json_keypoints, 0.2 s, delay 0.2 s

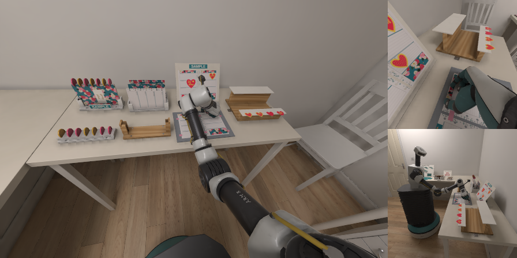R 669 -407 801, 51 -3 -86, -25 -96 -12, 20, tips 15 21 124, 15 69 125, 6 44 74, -10 40 65, -21 39 59. Base. Head -26 34. Camera 177 -42 1262, 60 -36 -71, -43 -90 9
{"arm": {"points": [607.0, -403.5, 903.9, 673.6, -387.8, 803.3, 663.6, -425.9, 798.6], "thumb": [15.2, 21.4, 123.9], "index": [15.5, 68.7, 124.9], "middle": [6.4, 43.5, 74.0], "ring": [-9.5, 40.1, 65.1], "little": [-21.5, 39.1, 59.0]}, "base": [0.0, 0.0, 0.000], "head": [-0.452, 0.599]}

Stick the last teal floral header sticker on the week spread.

{"arm": {"points": [607.2, -402.8, 902.6, 673.1, -387.8, 801.7, 663.6, -423.9, 797.1], "thumb": [15.3, 23.2, 124.9], "index": [15.6, 72.0, 125.5], "middle": [6.4, 43.5, 71.0], "ring": [-9.5, 40.9, 63.9], "little": [-21.5, 39.1, 57.0]}, "base": [-0.1, -0.1, 0.000], "head": [-0.450, 0.599]}
